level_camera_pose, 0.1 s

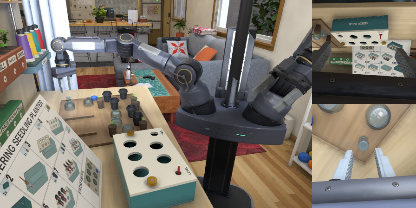R -451 409 1077, 0 100 0, -55 0 -83, 37. L 319 240 586, -68 74 -6, 8 0 -100, 110. Base. Camera 1364, 1 41 91, 100 -2 0
R387602519500600500445500417037 L580560397432574494508500400110 B500500500

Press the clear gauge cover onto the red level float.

R387605519
